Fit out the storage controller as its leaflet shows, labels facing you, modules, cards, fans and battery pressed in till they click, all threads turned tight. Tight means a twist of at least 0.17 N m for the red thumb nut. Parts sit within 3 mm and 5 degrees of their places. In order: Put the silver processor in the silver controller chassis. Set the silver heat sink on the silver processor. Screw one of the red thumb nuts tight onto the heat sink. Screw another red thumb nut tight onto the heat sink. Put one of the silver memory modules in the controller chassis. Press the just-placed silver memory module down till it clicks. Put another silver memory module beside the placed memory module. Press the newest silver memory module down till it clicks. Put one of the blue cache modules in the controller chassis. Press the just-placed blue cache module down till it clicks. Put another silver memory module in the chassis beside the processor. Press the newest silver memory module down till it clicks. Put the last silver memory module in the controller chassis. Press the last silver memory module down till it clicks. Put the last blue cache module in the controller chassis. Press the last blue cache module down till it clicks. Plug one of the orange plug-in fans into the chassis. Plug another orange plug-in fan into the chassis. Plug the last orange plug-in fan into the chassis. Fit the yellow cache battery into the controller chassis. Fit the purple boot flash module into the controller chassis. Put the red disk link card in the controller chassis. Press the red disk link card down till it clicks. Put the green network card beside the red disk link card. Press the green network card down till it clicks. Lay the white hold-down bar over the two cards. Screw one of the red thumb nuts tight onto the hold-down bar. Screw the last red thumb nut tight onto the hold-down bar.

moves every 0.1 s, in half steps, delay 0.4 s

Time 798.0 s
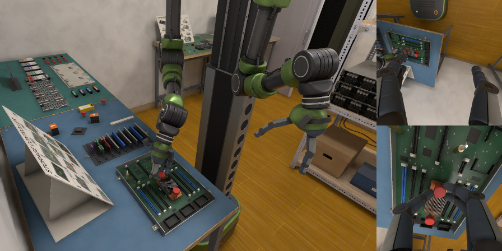C534 R480660402499600500545500589020t500481646i512517647m488517646e483585502 L565598371469595505565525428126t500575645i512426647m488426647e557585453

Rt500511496
Ri500490497
hold
R500498504
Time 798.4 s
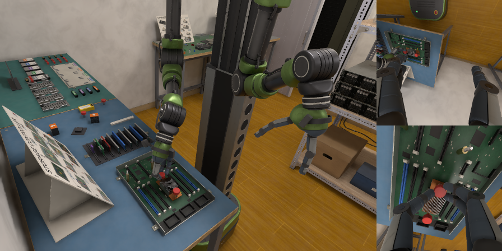C534 R480660402499600500541501591016t500483645i512516647m488516646e483585503 L565598371469595505565525428126t500575645i512426647m488426647e557585453

R500498504501500498500
hold
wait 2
R501498506500542500500
R501500506500584500500
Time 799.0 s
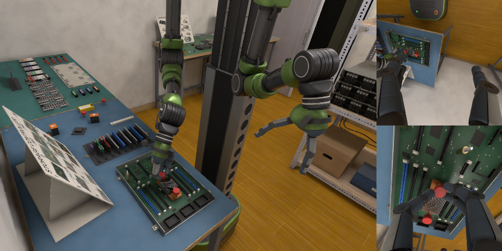C534 R480660402500600500541501591016t500483645i512516647m488516646e483585503 L565598371469595505565525428126t500575645i512426647m488426647e557585453

R500500504499622502500t500513495i500490496m500492497
R500500504499640502500t500515494i500489496m500491497
R500498504499648502500t500517493i500488495m500490496
R500498504501650503500
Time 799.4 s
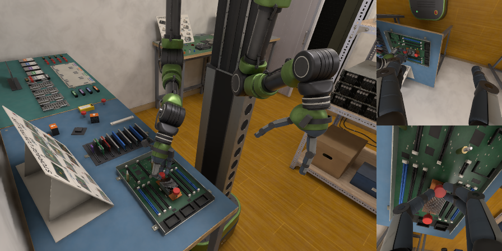C534 R480660402500600500545500589016t500483645i512516647m488516646e483585502 L565598371469595505565525428126t500575645i512426647m488426647e557585453

R500498507501652503500
R501498506501652503500
R501498506501652503500
R501498506502652501500
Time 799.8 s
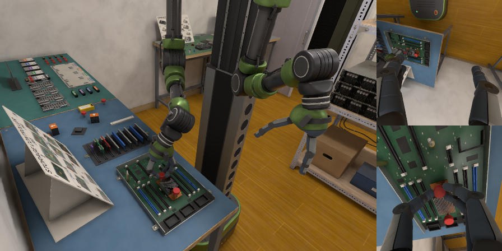C534 R480660403501600500592499539016t500483645i512515646m488515646e485583493 L565598371469595505565525428126t500575645i512426647m488426647e557585453

R501498506503652499500
R501498506503652499500
R503498507503652499500
R504498505503652499500
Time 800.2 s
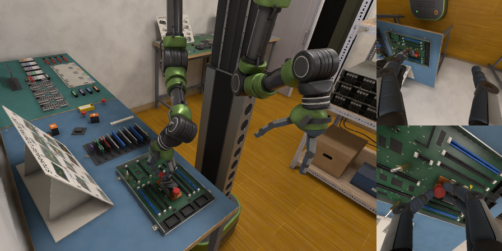C534 R480660403500600499591499458015t500483645i512515646m488515646e487577478 L565598371469595505565525428126t500575645i512426647m488426647e557585453

R502498504501652498500t500514495i500489497m500491497
R502498504501650498500t500515494i500489496m500490496
R502498504501650498500t500516494
R503498502501650498500i500488496
